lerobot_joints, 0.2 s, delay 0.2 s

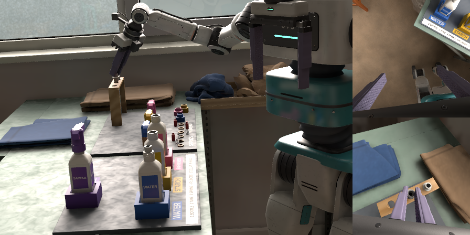R joints 134 119 -105 89 49 -87 -146, 235 -814 197, 19 -51 -84, -93 -36 0, 17. L joints 134 46 -105 113 -55 95 -115, 361 187 333, 0 0 -100, 0 -100 0, 128. Torso joints 393. Base. Camera 1236 1092 610, -53 -80 -27, -82 57 -6
{"right_j1.pos": 134.0, "right_j2.pos": 119.0, "right_j3.pos": -104.8, "right_j4.pos": 89.3, "right_j5.pos": 48.7, "right_j6.pos": -86.7, "right_j7.pos": -146.4, "right_grip.pos": 13, "left_j1.pos": 134.3, "left_j2.pos": 45.7, "left_j3.pos": -104.8, "left_j4.pos": 112.9, "left_j5.pos": -55.4, "left_j6.pos": 94.9, "left_j7.pos": -115.3, "left_grip.pos": 100, "t1.pos": 392.9, "forward.pos": 0.0, "left.pos": 0.0, "turn_left.pos": 0.0}

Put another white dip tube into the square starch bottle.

{"right_j1.pos": 132.8, "right_j2.pos": 111.6, "right_j3.pos": -93.7, "right_j4.pos": 86.5, "right_j5.pos": 49.7, "right_j6.pos": -97.2, "right_j7.pos": -149.2, "right_grip.pos": 9, "left_j1.pos": 134.3, "left_j2.pos": 45.6, "left_j3.pos": -104.8, "left_j4.pos": 112.8, "left_j5.pos": -55.3, "left_j6.pos": 95.0, "left_j7.pos": -115.3, "left_grip.pos": 100, "t1.pos": 392.0, "forward.pos": -0.1, "left.pos": 0.0, "turn_left.pos": 0.0}
